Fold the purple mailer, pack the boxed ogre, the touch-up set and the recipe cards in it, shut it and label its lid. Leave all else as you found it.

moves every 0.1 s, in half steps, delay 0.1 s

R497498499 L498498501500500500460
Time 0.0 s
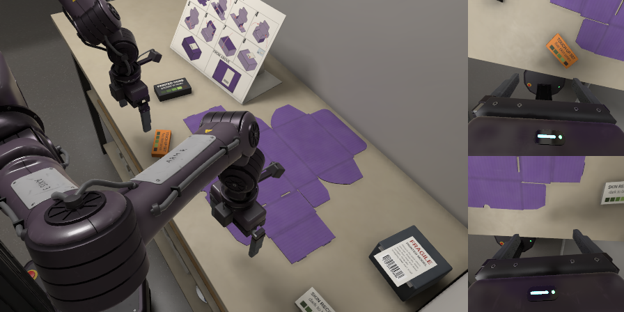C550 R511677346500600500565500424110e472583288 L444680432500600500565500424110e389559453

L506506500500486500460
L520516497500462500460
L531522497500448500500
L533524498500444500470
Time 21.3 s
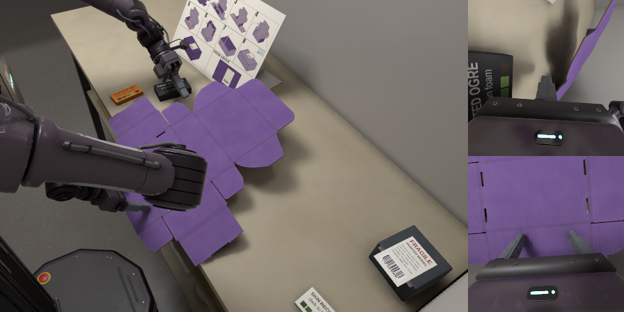C550 R451708390560570538554500416090e484621337 L475694471554554435529416454000e382605484

L523508440493510503500
L529510429490512502500
L528510432490512502500
L528510432490512502500
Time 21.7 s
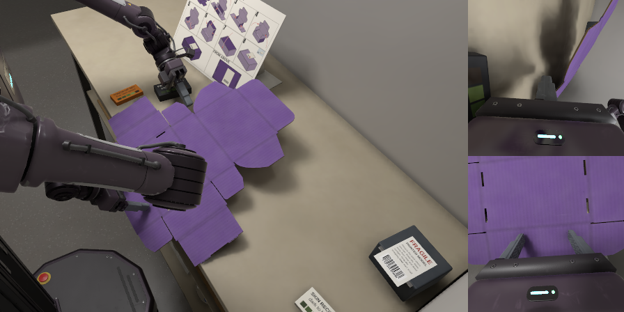C550 R451708390560571538554500416090e484621337 L480695460548551429527414457000e390609481

R502494499 L526508437490510502500
R509466501504500494500 L513506461494506502500
R518442508508500488500 L503500486
R536450527510500486500
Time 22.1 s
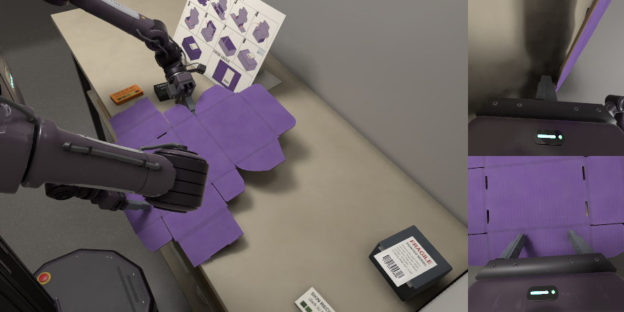C550 R452703390562568540554500416090e486620335 L484698449543547423526412461000e396612477

R553476544510500486500
R556504547510500486500
R549522539508498486500
R527522522505498492500
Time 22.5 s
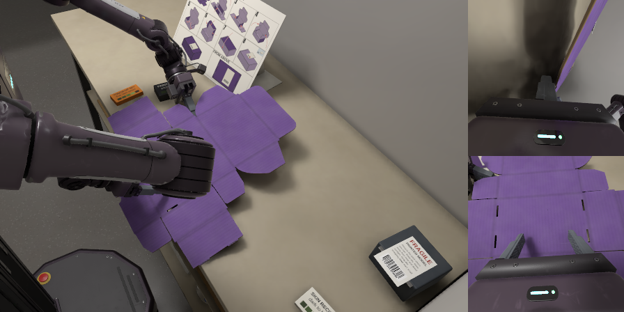C550 R463700399568558544554500416090e486614344 L484697450543547423526412461000e396612477

R508516505 L498496494
R504518499 L494488489493506498500
R504522499 L492480484486510497500
R503524497 L491478482486512497500
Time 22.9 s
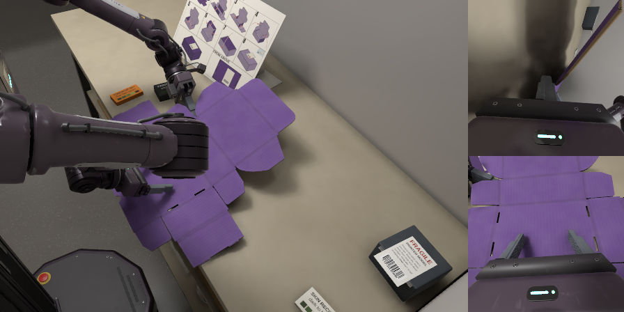C550 R465702402570554546555500417090e485613347 L483696449542544420524410463000e398612476

L489476481486512497500
L485472478491510499500
L479470473
L469468469
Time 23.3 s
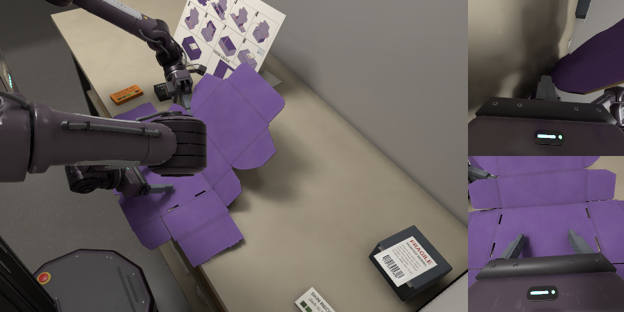C550 R465702402571554546555500416090e485613348 L480692446536538415521408468000e396610478

L461470463e450482527
L457476460
L455484459
L452496458497496499500
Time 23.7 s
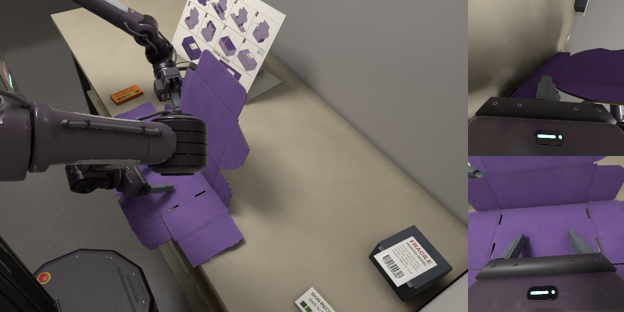C550 R465702402571553546555500416090e485613348 L472687441537538415521408467000e384607483

L454504462500488496500
L459508464504482494500
L464510466505482496500
L467516469504488500500
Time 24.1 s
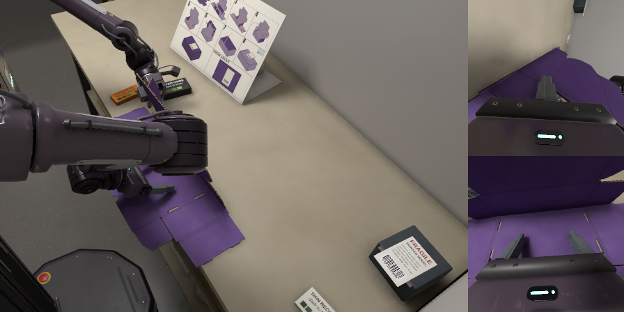C550 R465703402570554546555500416090e485613348 L463689435547539421521408467000e369608484

L473522474505496502500
L480522482503500503500
L484520485501500504500
L489516487501500504500
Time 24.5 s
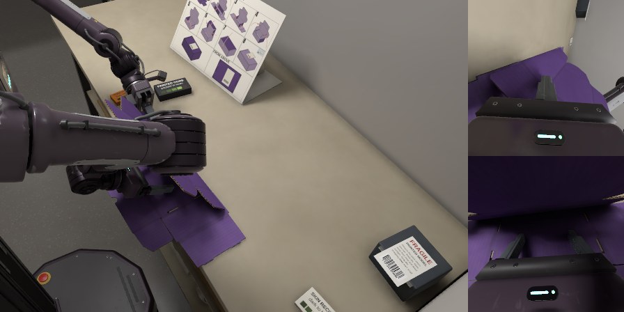C550 R465703402570554546555500416090e485613348 L459692431550541424522409465000e366608483

hold
hold
L482510485501496504500
L471510481501494504500
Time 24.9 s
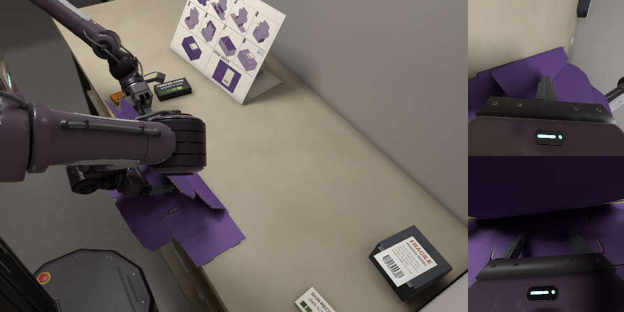C550 R465703402570554546555500416090e485613348 L458692431551542425522409465000e365608483

L471508481500496504500
L483506489
L503492501498502501500
L520478514494506500500
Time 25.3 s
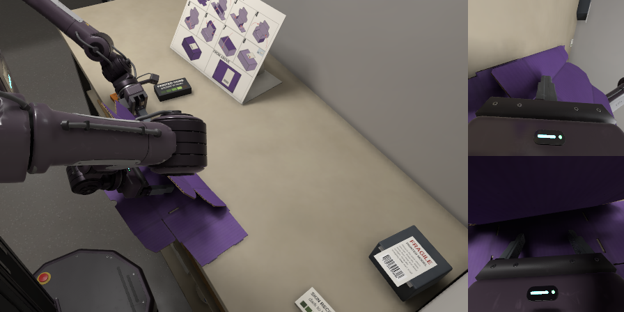C550 R465703402570554546555500416090e485613348 L456692429554541426524409466000e362608483

L537474525491518503500
L547476534490528508500
L550486543494522507500
L544502550497510503500
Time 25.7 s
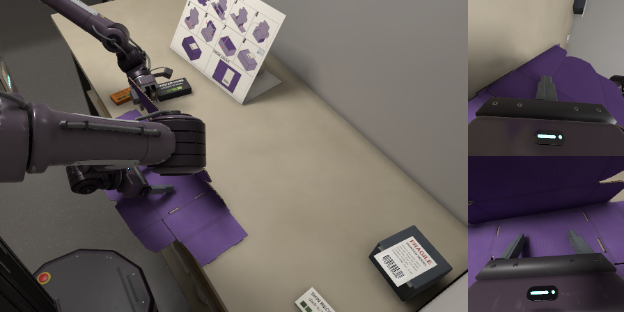C550 R465703402570554546555500416090e485613348 L464687436542537417522407469000e377608483

L525522561
L508536567505500502500
L497538548528492513500e510478509
L488534524554486525500
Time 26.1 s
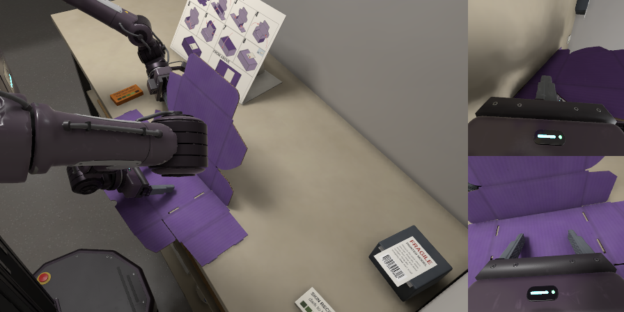C550 R466703402570554546555500416090e485613348 L469693450539541418524409466000e385607483

L481532511567482531500
L477528506564482529500
L464506490541488519500
L448486470518496508500
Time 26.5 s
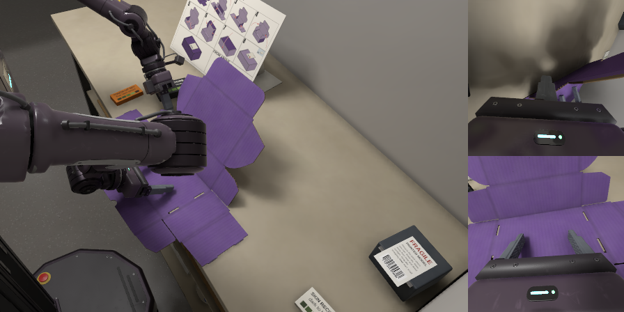C550 R465703402570554546555500416090e485613348 L465698452535579450546439436000e377599487

L447482454510498503500
L459480447509496501500
L486476439510496498500
L508476435510496498500e511498500
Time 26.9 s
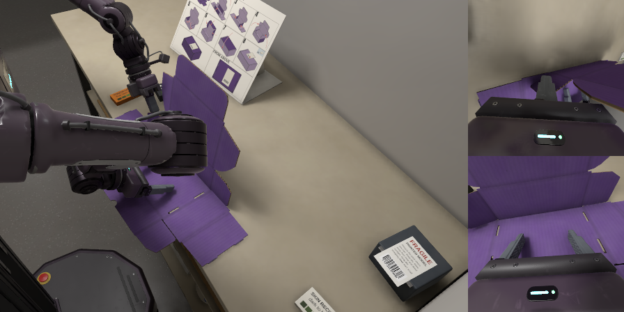C550 R465703402570554546555500416090e485613348 L455694443535584458549445432000e369597488

L524482440510496498500e532504499
L537490450510496498500
L547500461510496498500
L555506469508498499500
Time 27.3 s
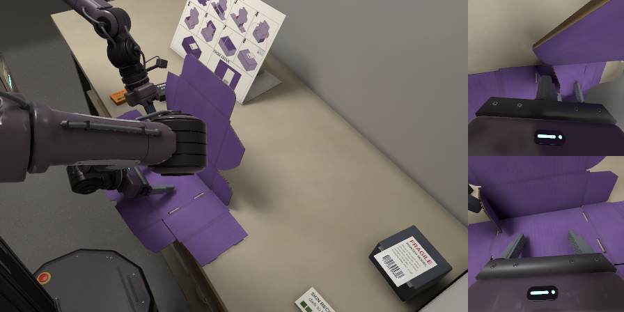C550 R466703402570554546555500416090e485613348 L461691432537586466551451429000e377599487

L556516484506498500500
L552520496
L530512500
hold
